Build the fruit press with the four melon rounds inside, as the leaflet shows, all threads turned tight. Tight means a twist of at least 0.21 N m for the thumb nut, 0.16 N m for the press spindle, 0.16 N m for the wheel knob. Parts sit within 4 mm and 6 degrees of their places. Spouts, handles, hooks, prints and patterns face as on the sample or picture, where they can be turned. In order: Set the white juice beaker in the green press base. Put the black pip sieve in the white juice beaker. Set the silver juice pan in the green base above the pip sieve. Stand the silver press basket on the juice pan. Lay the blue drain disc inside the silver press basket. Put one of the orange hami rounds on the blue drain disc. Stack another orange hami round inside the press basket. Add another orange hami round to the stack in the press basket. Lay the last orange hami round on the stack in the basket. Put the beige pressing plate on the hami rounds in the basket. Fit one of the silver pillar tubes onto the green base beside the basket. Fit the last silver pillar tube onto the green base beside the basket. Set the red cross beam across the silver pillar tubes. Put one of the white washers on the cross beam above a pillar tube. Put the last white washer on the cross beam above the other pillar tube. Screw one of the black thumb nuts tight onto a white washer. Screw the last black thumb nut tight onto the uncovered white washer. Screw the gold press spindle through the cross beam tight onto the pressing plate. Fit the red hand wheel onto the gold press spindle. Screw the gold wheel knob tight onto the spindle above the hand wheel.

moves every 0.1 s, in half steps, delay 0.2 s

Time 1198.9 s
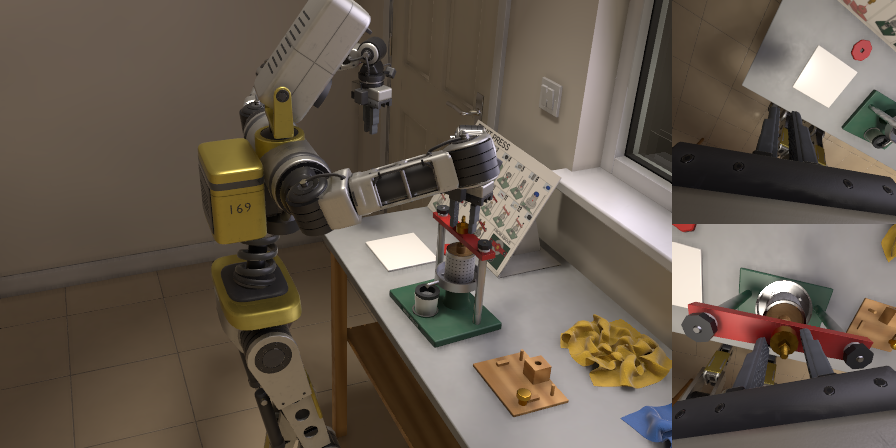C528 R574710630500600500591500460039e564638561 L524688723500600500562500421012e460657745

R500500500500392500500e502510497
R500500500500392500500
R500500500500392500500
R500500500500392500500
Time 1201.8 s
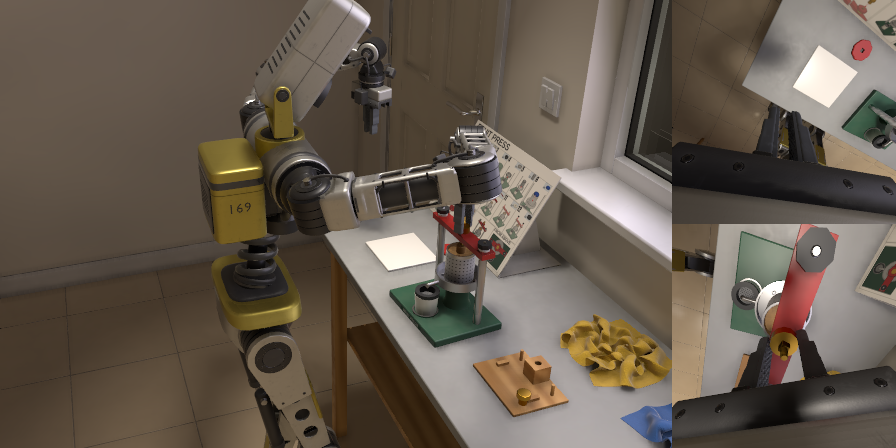C528 R574710630500600500575500566031e565642559 L524688723500600500562500421012e460657745

R498500499500602500500
R498500499500604500500e495482504
R498500499500604500500
R498500499500602500500
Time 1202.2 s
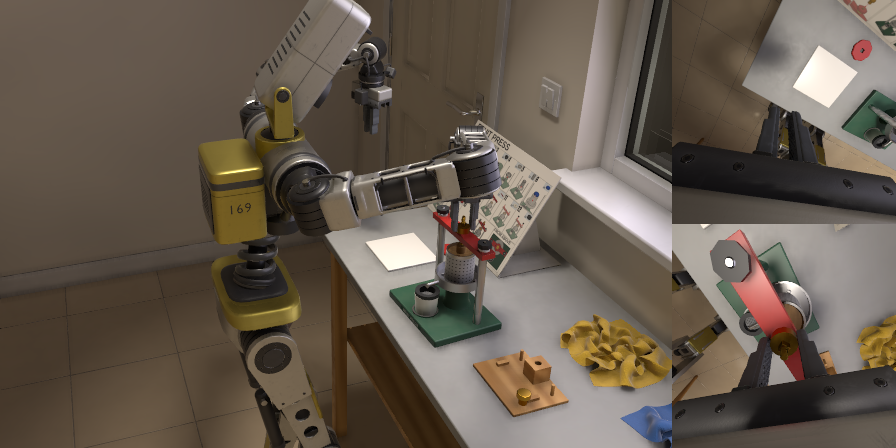C528 R574710630500600500599500484031e564640560 L524688723500600500562500421012e460657745

R498500499502602501500
R498500499502602501500
R498500499500602500500e494480505
R498500499500604500500
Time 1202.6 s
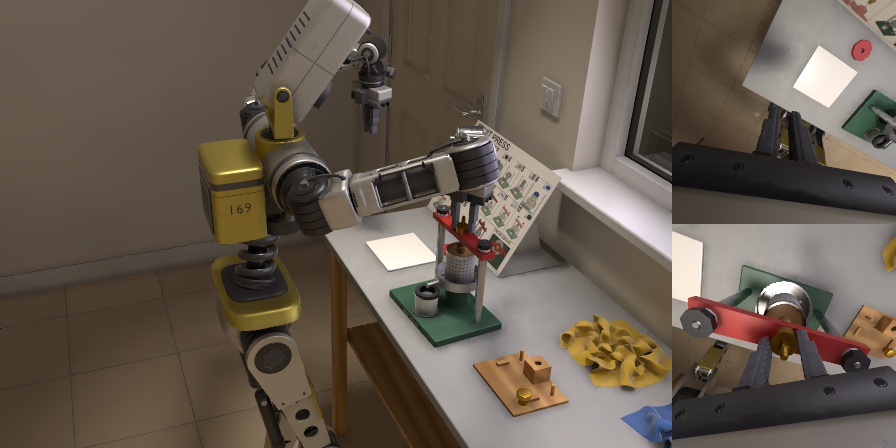C528 R574710630500600500567500426031e563637561 L524688723500600500562500421012e460657745

R498500499500602500500
R498500499500588500500
R498500499502576501500
R498500499502572501500e494482505
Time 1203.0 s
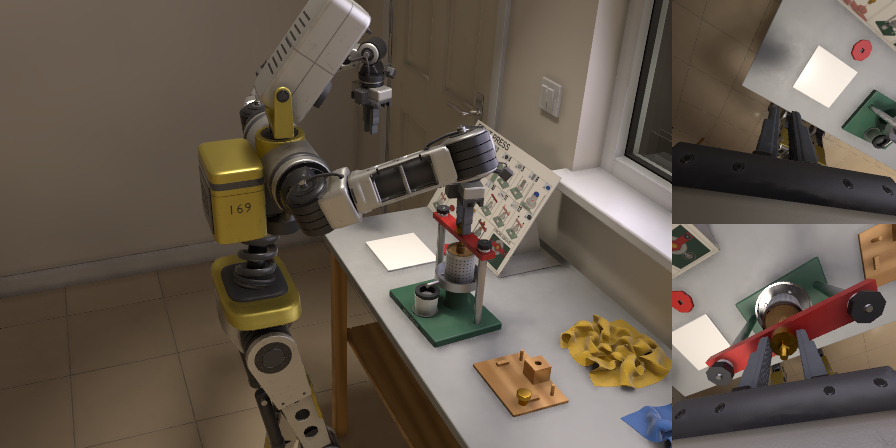C528 R574710630500600500500500400031e562633562 L524688723500600500562500421012e460657745

R498500499500570500500
R497500500500570500500
R497500500500566500500
R498500499500544500500
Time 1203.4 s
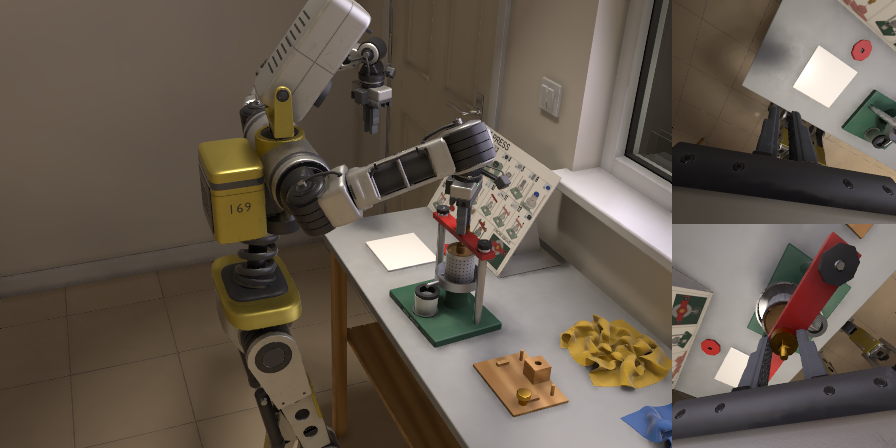C528 R574710630500600500449500414031e561630564 L524688723500600500562500421012e460657745

hold
hold
hold
R501500498500502500510
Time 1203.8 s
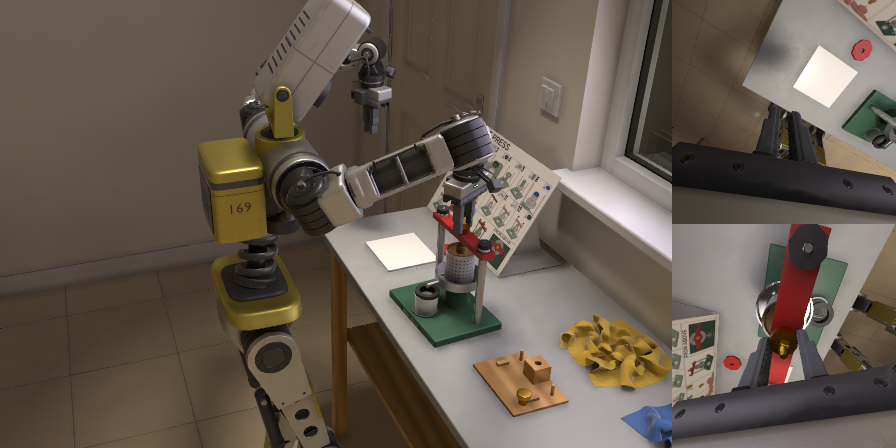C528 R574710630500600500434500425031e560629564 L524688723500600500562500421012e460657745

R501500498500500500508
R500500500500500500500
hold
hold
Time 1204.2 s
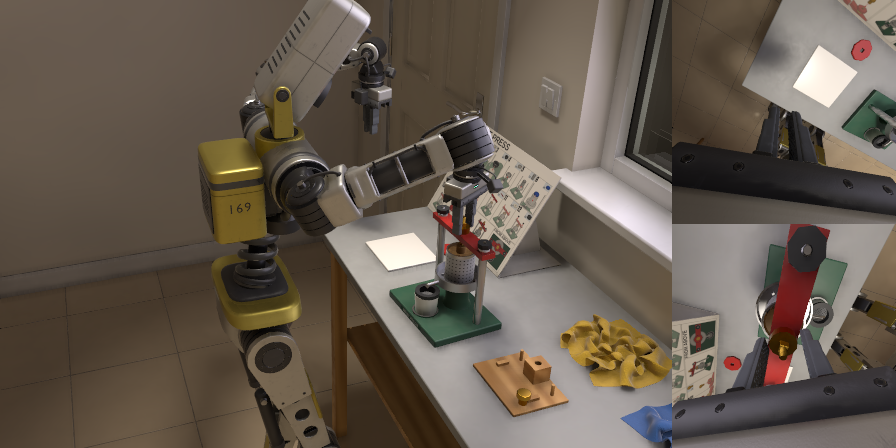C528 R574710630500600500434500425039e560629564 L524688723500600500562500421012e460657745

hold
R500500500500526500500
R500500500500550500461
R500498500500536500500
R500498500500512500500
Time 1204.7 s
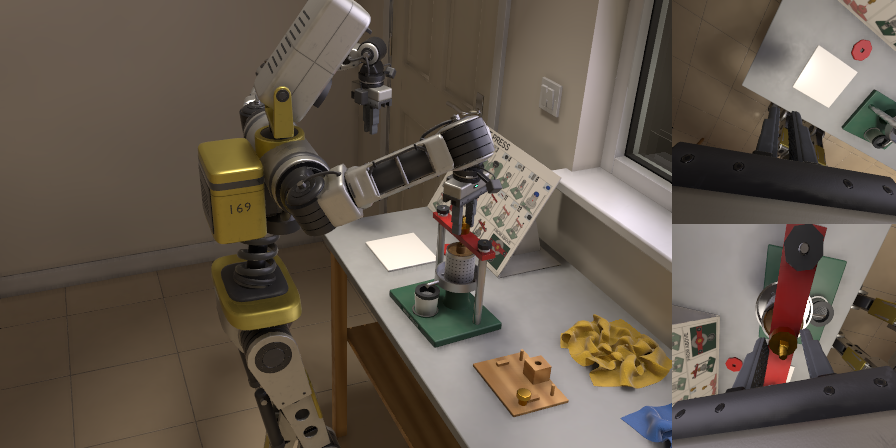C528 R574710630500600500424500435039e560628565 L524688723500600500562500421012e460657745

hold
R498498499500506500500
R498500499500522500500
R500500497500540500500
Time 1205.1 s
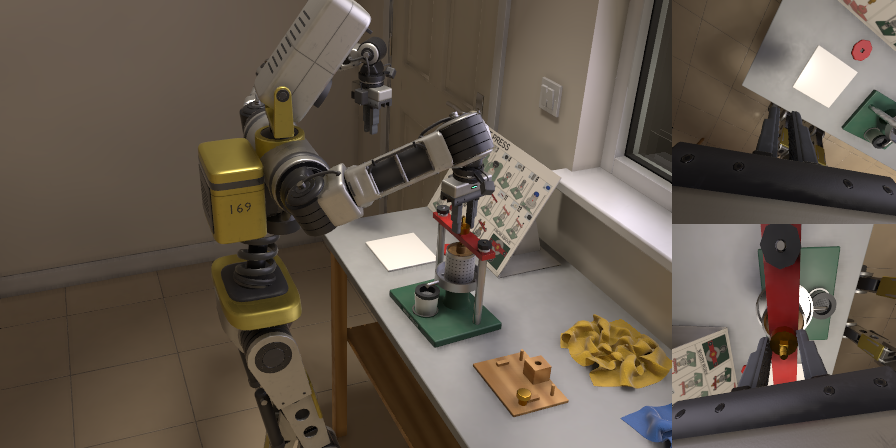C528 R574710630500600500418500443031e560628565 L524688723500600500562500421012e460657745

R500500497500548500500
R498500499500546500500
R498500499500532500500
hold
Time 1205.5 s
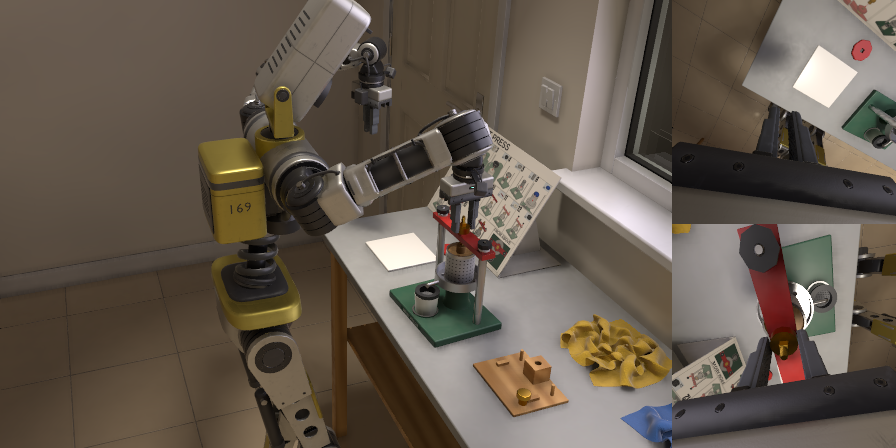C528 R574710630500600500404500471032e559626566 L524688723500600500562500421012e460657745

hold
R498500499499502502510
R498500499499502502508
hold
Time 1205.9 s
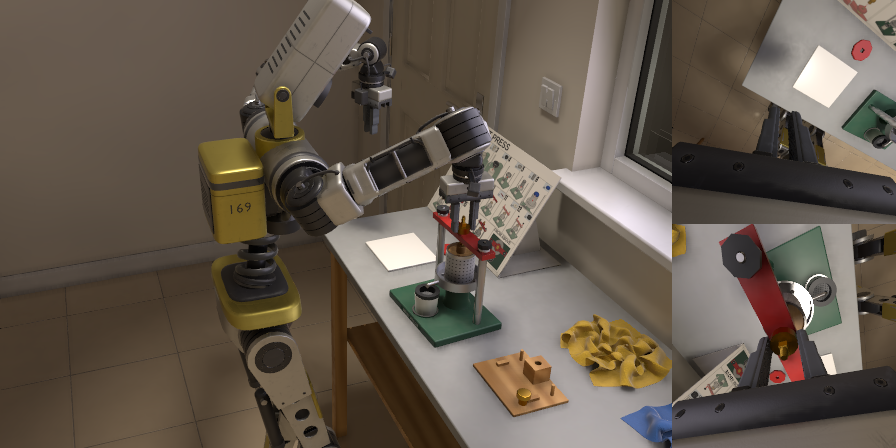C528 R574710630500600500403500476031e559626566 L524688723500600500562500421012e460657745

hold
hold
hold
R499480502 L515506493500500500540
R500460500 L531516485500498500540
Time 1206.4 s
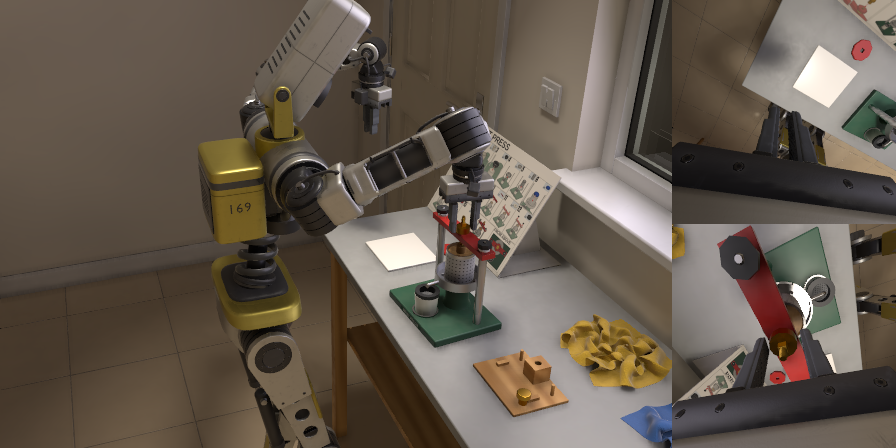C528 R574710630500600500403500476039e559626566 L524688723500600500562500421012e460657745

R503450500 L548540478500498500540
R501450496500498500500 L560560472500498500524
R501458478500490500500 L568572467
R502470457500482500500 L569578466
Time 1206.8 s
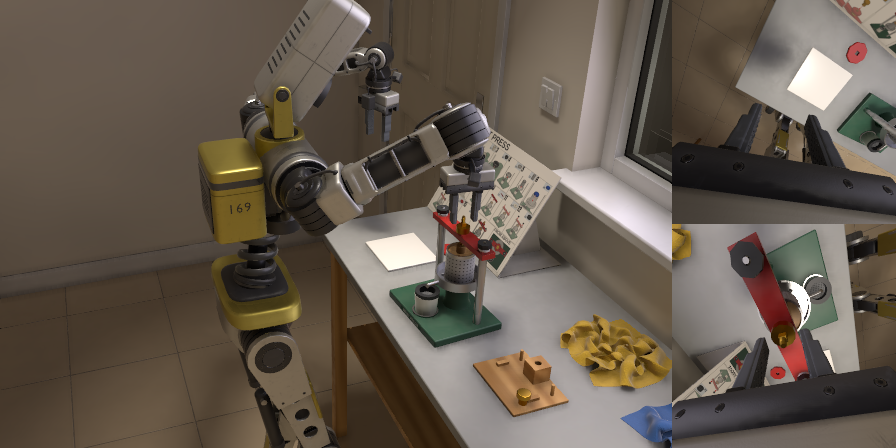C528 R574701630500600500403500476039e556622564 L532694719500600500563500422067e469659744

R504478429500474500500 L569580466501498498500
R504480409500470500500 L571580467
R505482397500468500500e473506404 L568580467500498500500e566524474
R505484397500468500500e474522400 L568582467
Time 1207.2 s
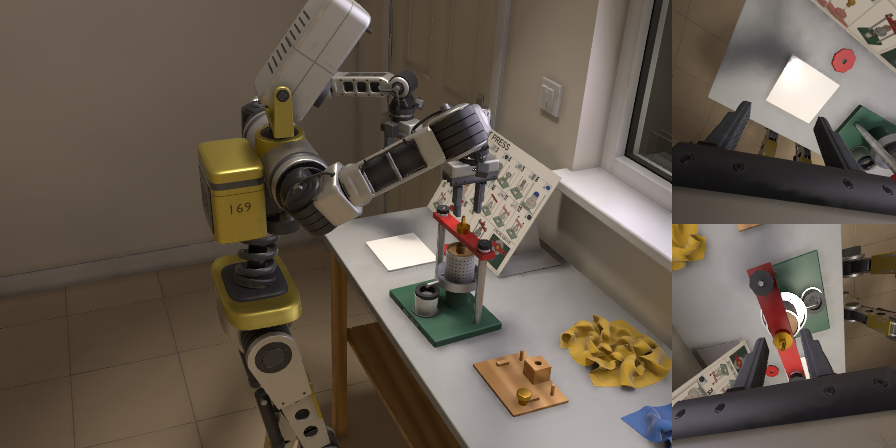C528 R575695618500600500408500461039e554621548 L547711712499600500564500423076e484665740

R505486397500470500500e475540398 L567582469500498497500
R506488396499470502500 L567584469
R506488396497470500500 L567584469501498498500
R505488397498470499500e460556419 L563584471
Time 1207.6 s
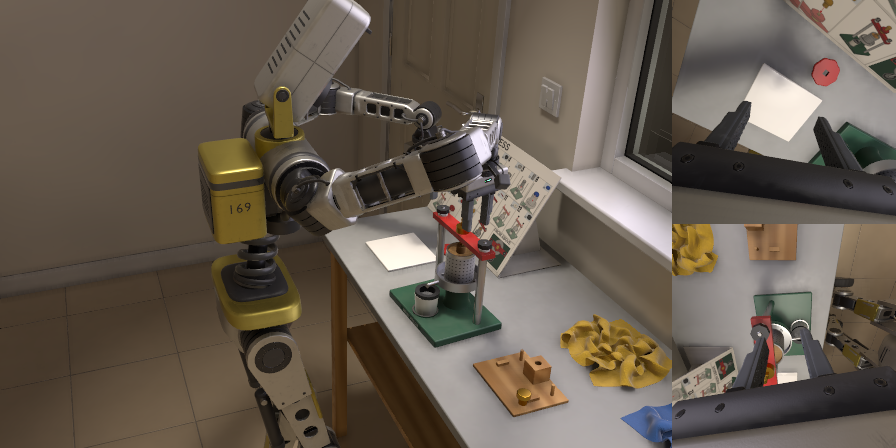C528 R576691592500600501421501438039e547628526 L564732704499600500565500424076e498671733

R505490400500470500500 L559584473
R505492407499474502500 L551580477500498497500
R503492431497480500500 L535566486
R503494455498486499500 L517546493
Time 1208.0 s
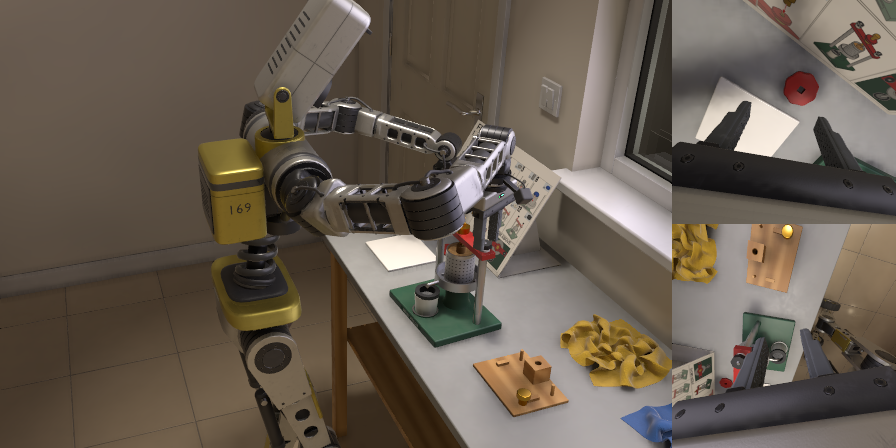C528 R577689573500600501435501424039e538640510 L575748699499600500565500424076e510680720

R504496478 L508522499500500500500
hold
R500500500 L502500501
hold
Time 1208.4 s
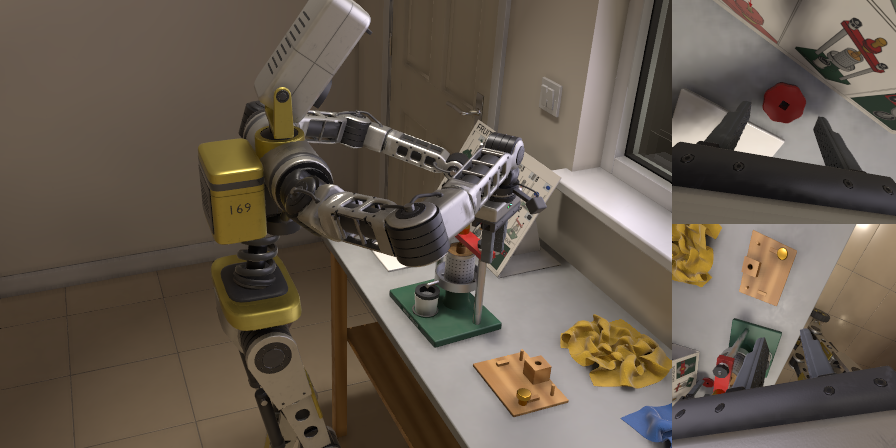C528 R578688564500600501442501419039e535643507 L579757697499600500566500425076e512683716

L500502500
L499516502500498500500
L500532503500496500500
L499538502
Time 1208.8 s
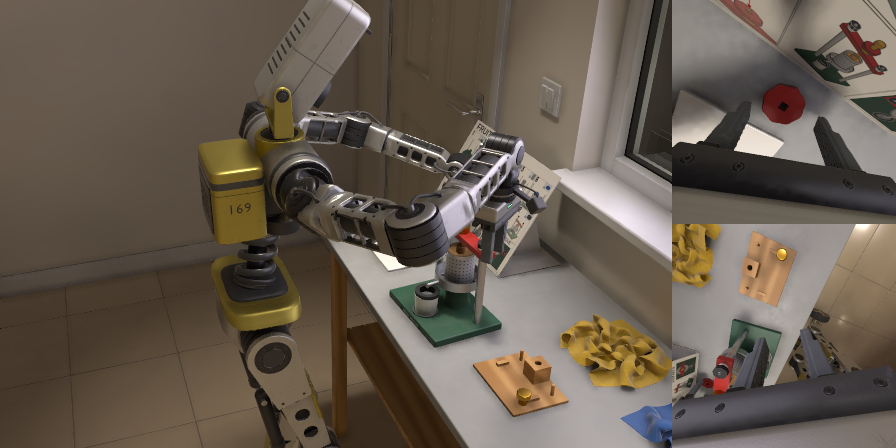C528 R578688564500600500442500419039e535643507 L579758697500600500566500425076e512684716

L500534500
L500518500
L500506500
hold
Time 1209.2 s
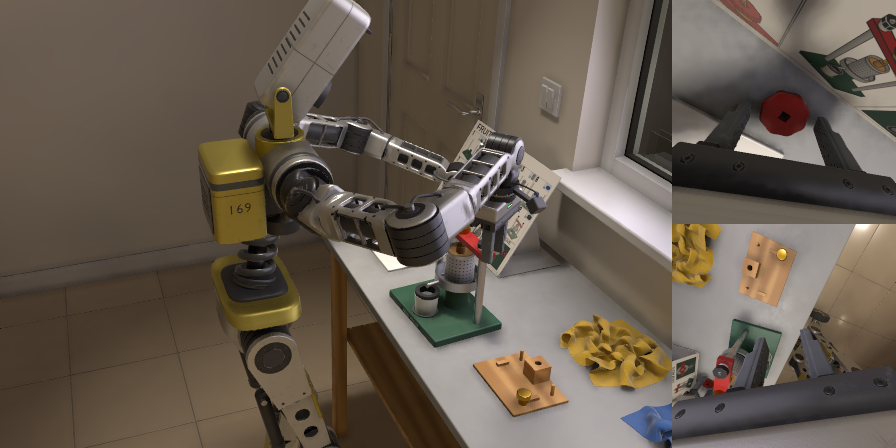C528 R578688564500600500442500419039e535643507 L579765698499600500567500426076e513687714

L500500500500500500460
L500500500500500500460
L500500500500500500460
L500500500500500500490
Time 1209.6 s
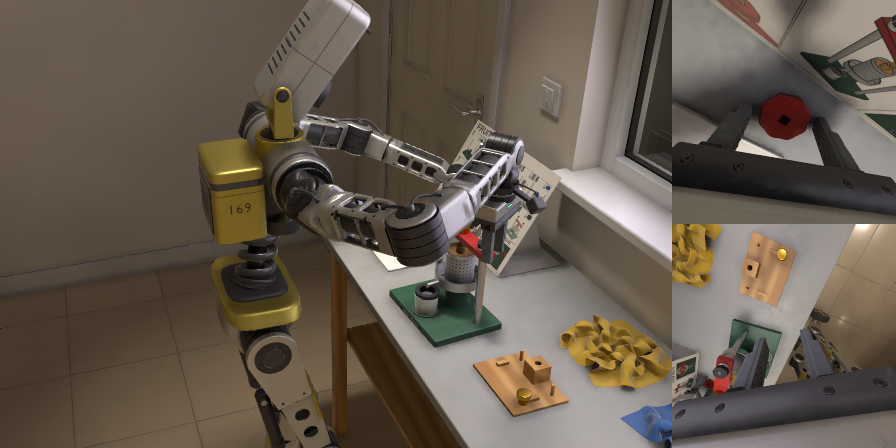C528 R578688564500600500442500419039e535643507 L579765698500600500567500426057e513687714

L500500500500500500490
L500500500500500500490
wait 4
L500478500
L500454500
L500424497
L499404494
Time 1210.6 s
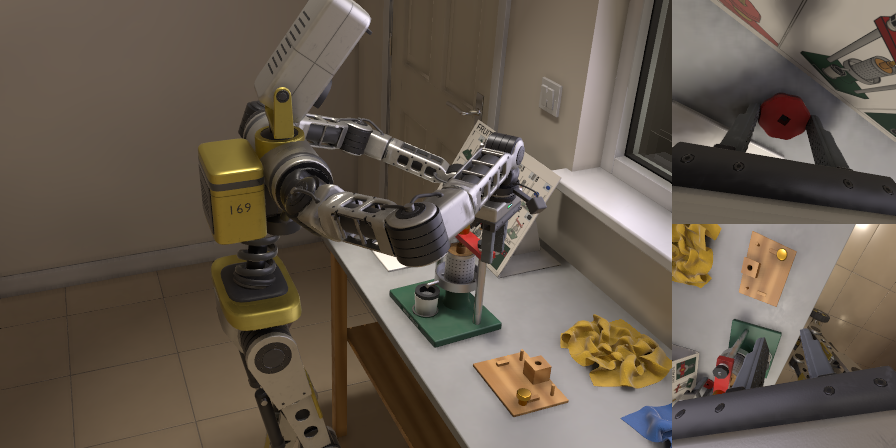C528 R578688564500600500442500419039e535643507 L579762698500600500567500426057e512685715

L500392490500502500500
L497392483
L498392476
L497394466
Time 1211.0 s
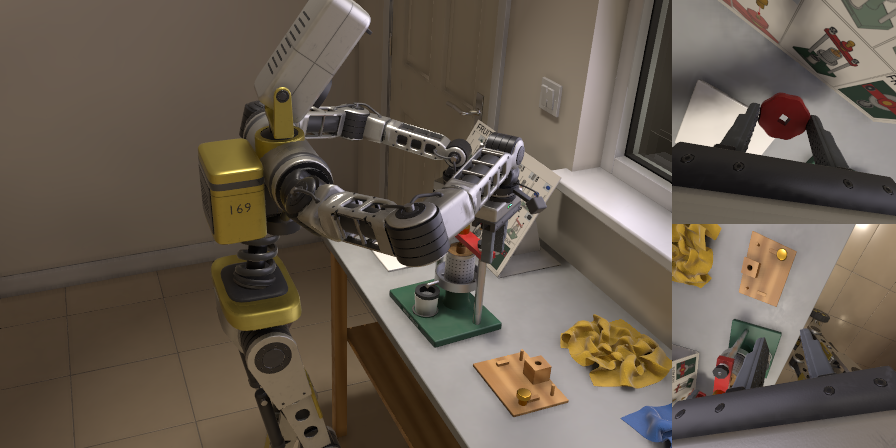C528 R578688564500600500442500419039e535643507 L579738695500600500566500425057e511675720

L496398455
L494404447499502502500
L492414435
L492424425500502500500
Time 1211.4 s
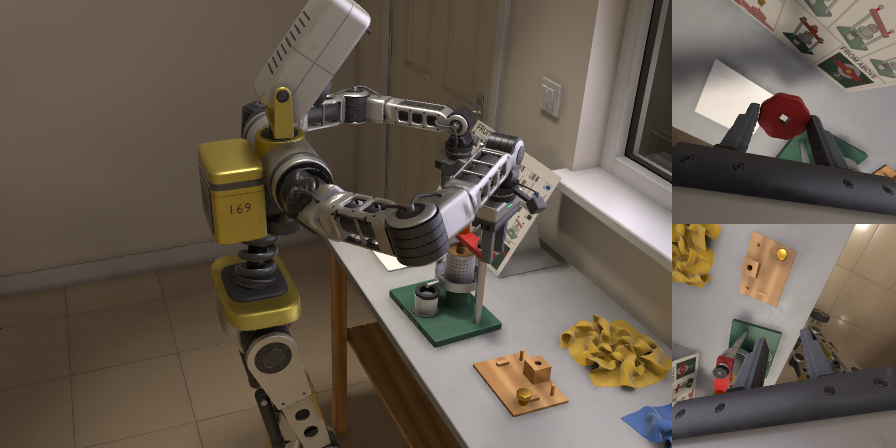C528 R578688564500600500442500419039e535643507 L578718688500600500566500425057e514665719

L492436413
L490448404500502500500
L488460397
L488468393
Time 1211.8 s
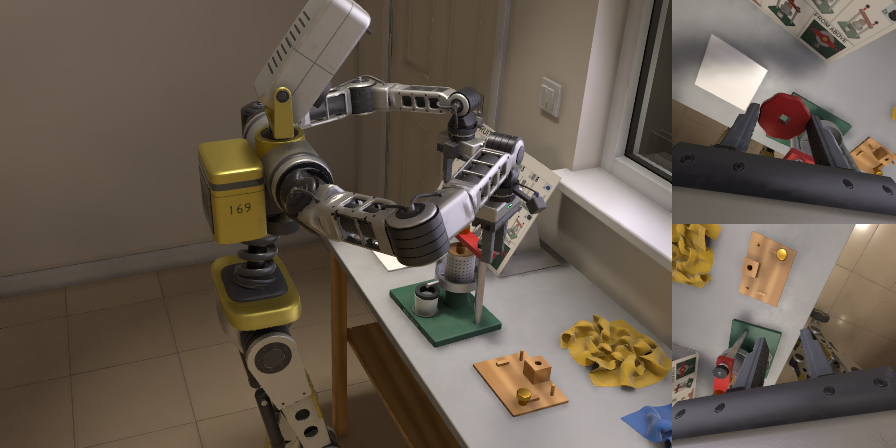C528 R578688564500600500442500419039e535643507 L576701667500600500565500424057e520658711

L488476393
L490480394500502500500
L489486396
L489496403
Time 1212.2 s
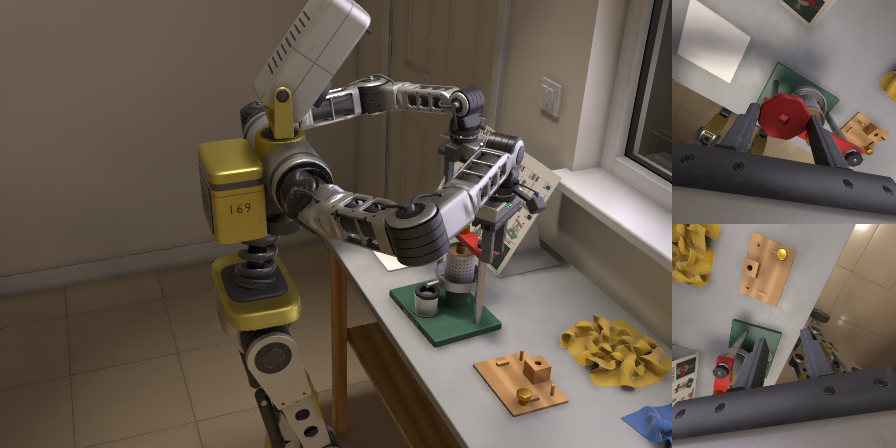C528 R578688564500600500442500419039e535643507 L573695644500600500564500423057e527654697

L493510431
L496520460
L499516484
hold
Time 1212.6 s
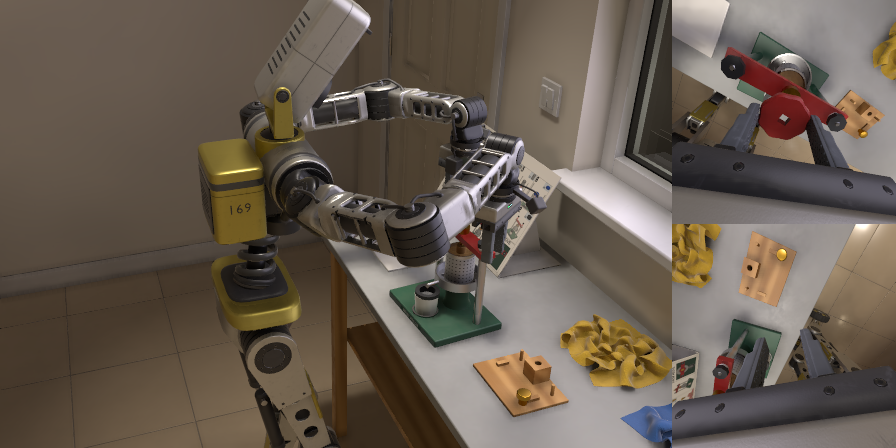C528 R578688564500600500442500419039e535643507 L572696628500600500564500423057e530654685

hold
hold
L507506507
L513512512
